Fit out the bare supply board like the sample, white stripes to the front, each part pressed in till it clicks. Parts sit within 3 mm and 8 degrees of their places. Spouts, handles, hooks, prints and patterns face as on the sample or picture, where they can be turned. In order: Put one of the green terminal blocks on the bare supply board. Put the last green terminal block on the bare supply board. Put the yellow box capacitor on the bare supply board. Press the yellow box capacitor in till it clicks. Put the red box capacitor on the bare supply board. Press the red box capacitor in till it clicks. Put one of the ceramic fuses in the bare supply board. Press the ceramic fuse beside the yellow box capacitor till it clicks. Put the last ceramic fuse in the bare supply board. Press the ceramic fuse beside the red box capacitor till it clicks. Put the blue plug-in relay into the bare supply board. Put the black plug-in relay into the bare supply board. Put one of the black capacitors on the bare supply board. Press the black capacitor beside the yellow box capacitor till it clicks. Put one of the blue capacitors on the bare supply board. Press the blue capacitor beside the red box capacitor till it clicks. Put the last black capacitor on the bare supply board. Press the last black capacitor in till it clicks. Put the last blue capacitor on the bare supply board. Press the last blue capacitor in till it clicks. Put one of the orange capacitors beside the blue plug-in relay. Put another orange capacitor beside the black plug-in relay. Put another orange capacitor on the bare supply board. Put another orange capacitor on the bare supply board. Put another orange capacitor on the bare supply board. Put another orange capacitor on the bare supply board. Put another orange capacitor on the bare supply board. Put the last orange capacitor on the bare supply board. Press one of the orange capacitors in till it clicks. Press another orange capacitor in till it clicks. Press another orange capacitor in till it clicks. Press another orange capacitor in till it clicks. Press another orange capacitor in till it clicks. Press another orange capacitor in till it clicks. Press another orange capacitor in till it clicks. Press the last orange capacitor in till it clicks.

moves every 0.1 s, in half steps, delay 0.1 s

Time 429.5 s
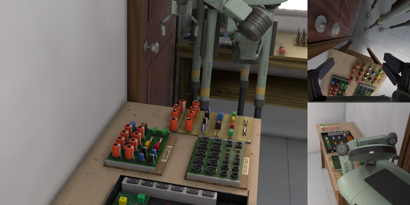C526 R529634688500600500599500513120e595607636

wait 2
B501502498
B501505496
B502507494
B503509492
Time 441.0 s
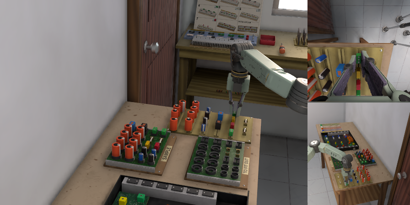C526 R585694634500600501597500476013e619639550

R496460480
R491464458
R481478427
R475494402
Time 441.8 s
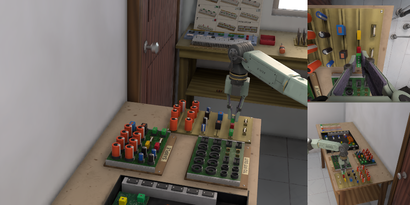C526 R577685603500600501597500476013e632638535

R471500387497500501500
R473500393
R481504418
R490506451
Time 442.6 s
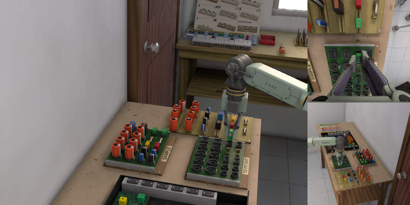C526 R571686575500600500597500476013e644642525

hold
hold
R499504502
R499512502
R499518502
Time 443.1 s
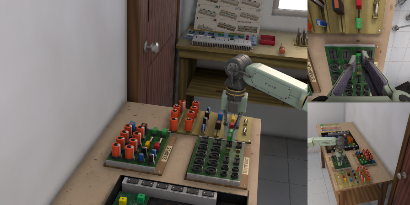C526 R570687575500600500597500476013e644642525

R500522500
R500526500
R500526500
R500512500
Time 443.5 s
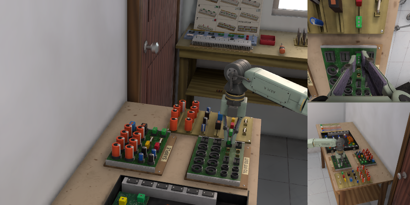C526 R571691575500600500597500476013e644644524

R497504501
R499502502
hold
hold
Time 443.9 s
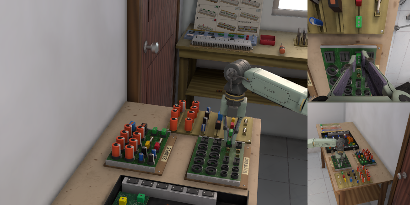C526 R570691575500600500597500476013e644644524

R500502500500500500511
hold
hold
hold
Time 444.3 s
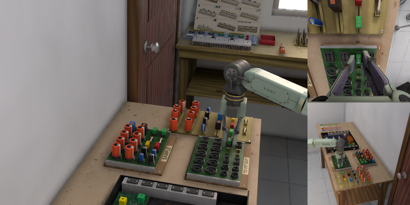C526 R570691575500600500597500476024e644644524

R499490502
R500476504
R504472520
R509480542
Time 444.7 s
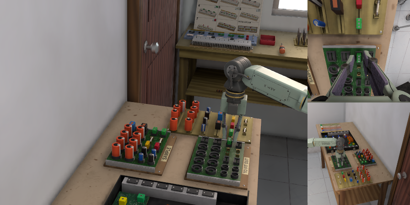C526 R571688576500600500597500476024e644642525

R516490565
R522500585
R521510583e468508522
R514516560e478510514
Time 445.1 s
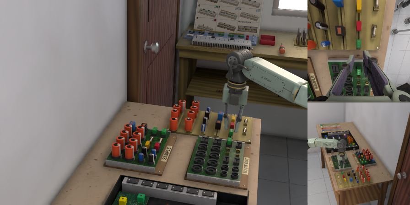C526 R574686591500600499597500476024e639640528

R507516532
R503506512
hold
R500500500
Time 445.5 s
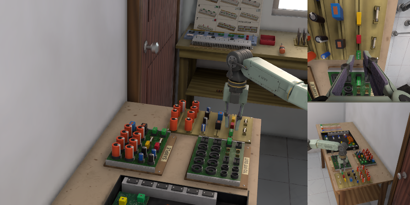C526 R576689597500600500597500476024e636641531

hold
R500506500
R500516500
R500522500
R500526500
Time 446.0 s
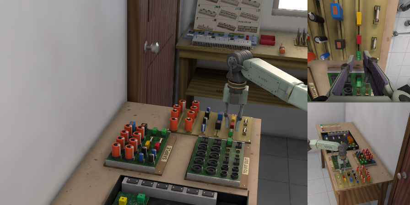C526 R576690597500600500597500476024e636642531

R500520500
R500510500
hold
hold
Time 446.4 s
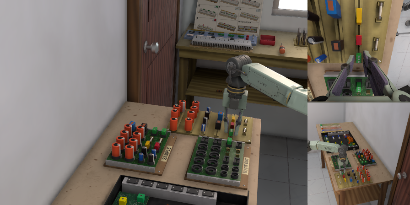C526 R576694597500600500597500476024e636644530

R500500500500500500476
hold
hold
hold
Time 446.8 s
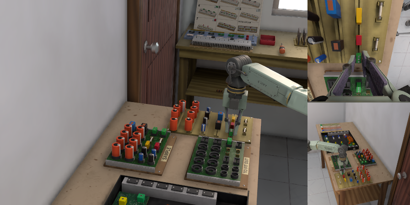C526 R576694597500600500597500476014e636644530

hold
hold
hold
hold
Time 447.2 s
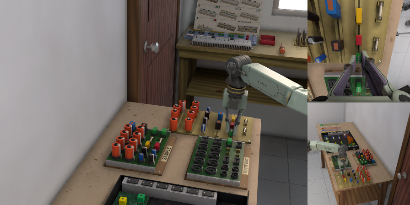C526 R576694597500600500597500476013e636644530

R500496500
R499480497
R501460489
R504446462
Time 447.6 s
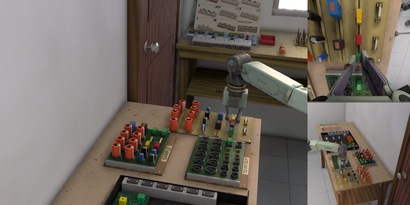C526 R576691597500600500597500476013e636643531

R507444433e548464474
R510466412e562462467
R511492404500500500500e563484463
R509514423
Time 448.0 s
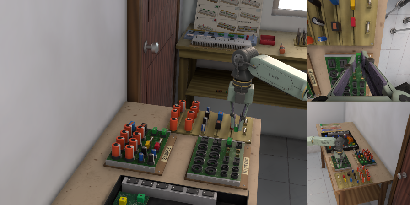C526 R578682581500600500597500476013e645636526

R505524456
R500520480
hold
R500500500
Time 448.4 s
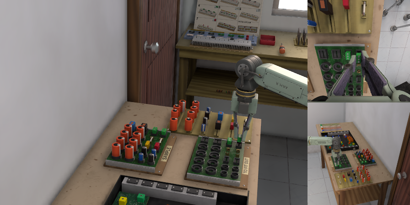C526 R578686572500600500597500476013e652638521

hold
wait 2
R502506501
R501512503
R499518502
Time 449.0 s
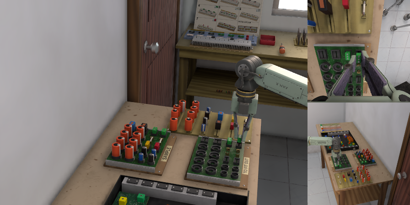C526 R579687573500600500597500476013e652638521

R500522500
R500526500
R500524500
R500512500
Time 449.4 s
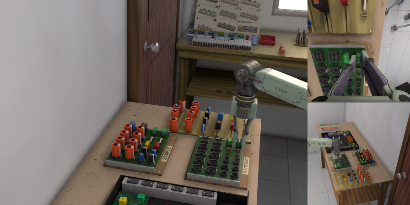C526 R579691573500600500597500476013e652640520

R499504502
R499502502
hold
hold
R499502502502500501510
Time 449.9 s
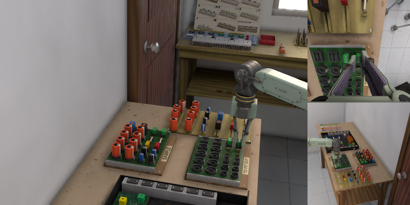C526 R579691573500600500597500476013e652640521

R499502502502500501508
hold
hold
R502490501
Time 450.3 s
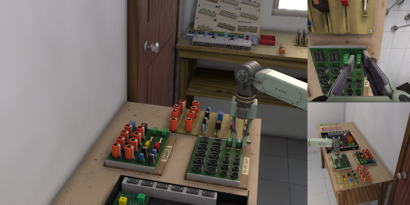C526 R579691573500600500597500476021e652641520

R500476504
R502472521
R502480547
R504488577
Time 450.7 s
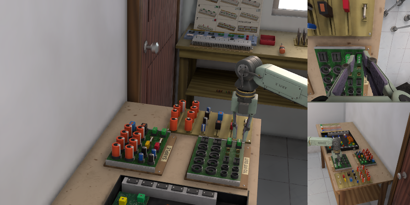C526 R579687576500600500597501476021e651639521

R507496598
R508502612
R507506613
R509510614
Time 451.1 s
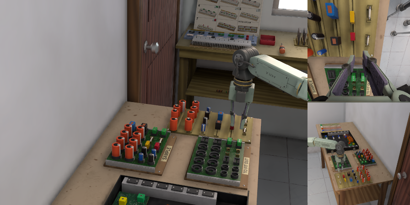C526 R580686598499600500597501476021e641636528

R508510607
R505508588
R504506559
R503504532
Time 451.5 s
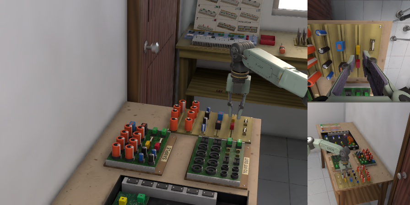C526 R582688619500600500597500476021e629633540

R500500513
hold
hold
hold
R501512498
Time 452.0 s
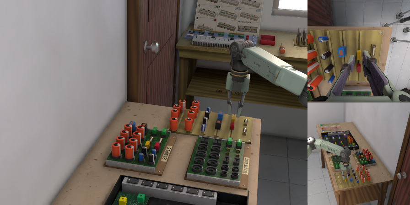C526 R582688621499600500597501476021e627633543

R501524498500502500500
R501530498
R500526500
R500516500
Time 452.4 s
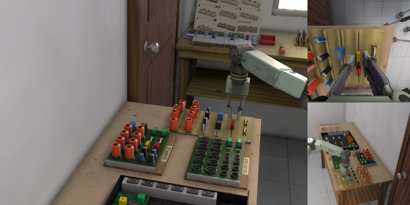C526 R582692621500600500597501475021e626635542

hold
hold
R500500500500500500479
hold
hold
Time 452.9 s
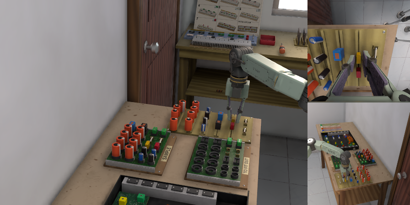C526 R582694621499600500597501475021e626636542

hold
hold
hold
hold
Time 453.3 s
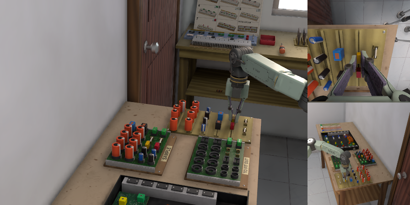C526 R582694621499600500597501475011e626636542

hold
R500496500
R498476495
R495456482
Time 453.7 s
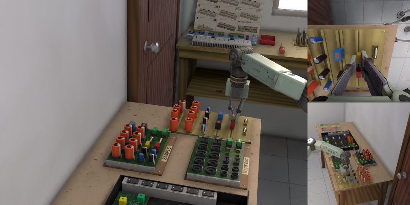C526 R582694621499600500597501475010e626636542

R488446450
R480448416
R473468391
R468488375
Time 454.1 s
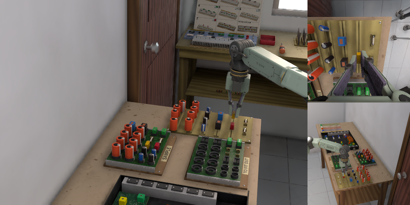C526 R579684611499600501597501475010e632633537

R467500370
R467500370
R467500370
R468502373498498499500
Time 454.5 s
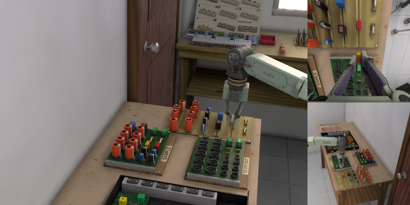C526 R572682584500600501597500475010e642635527

R468502373
R471504381
R478516410
R485526442
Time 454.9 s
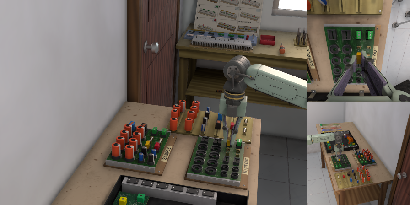C526 R566682557501600501597500476010e648638523

R491520472
hold
R500500500
hold
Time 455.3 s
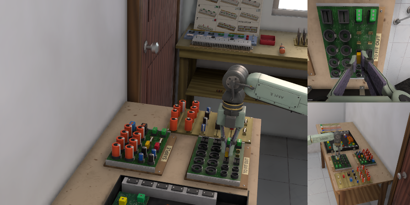C526 R564686548500600501597500476010e649640522

R500502500
R499506502
R499512502
R499518502
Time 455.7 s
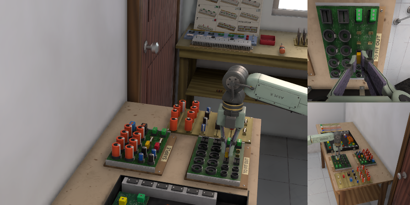C526 R564687549500600500597500476010e649640522

R500522500
R500526500
R499530502
R499522502
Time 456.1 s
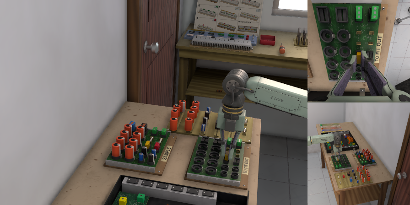C526 R564690548500600500597500476010e649642522

R497514501
R499512502
hold
R499510502
hold
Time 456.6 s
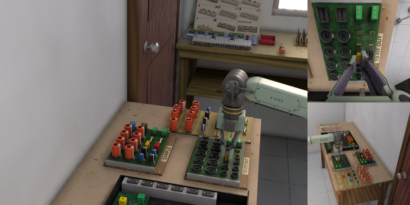C526 R564690549500600500597500476010e649642522

R499510502500500500510
R499510502500500500506
hold
hold
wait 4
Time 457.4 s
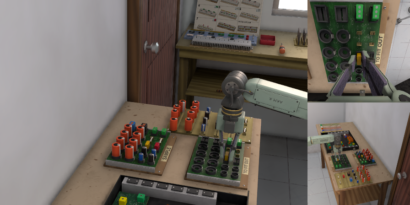C526 R564691549500600500597500476016e649642522

R500498500
R498490499
R500480500
R500478500
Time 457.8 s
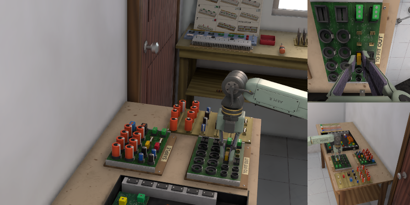C526 R564690549500600500597500476016e649642522

R500480500
hold
R500496500
hold
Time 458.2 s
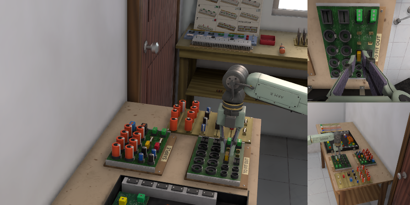C526 R564686549500600500597500476016e649640522

hold
R500500500500500500484
hold
hold
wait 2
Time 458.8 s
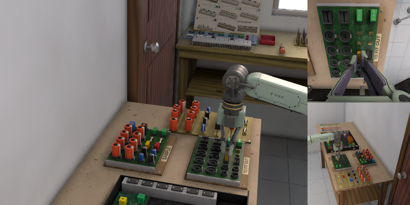C526 R564686549500600500597500476004e649640522

hold
R500510500
R500526500
R500536500
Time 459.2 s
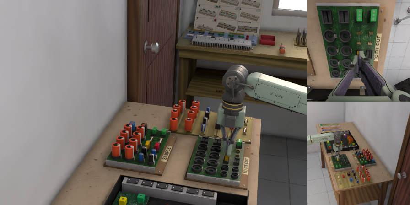C526 R564687549500600500597500476000e649640522

R500540500
R500546500
hold
R500538500
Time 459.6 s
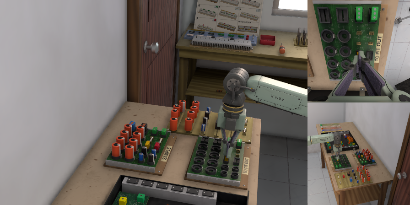C526 R564689549499600499597501476000e649641522

R500540500
R500530500
R500512500
R500504500
R500502500
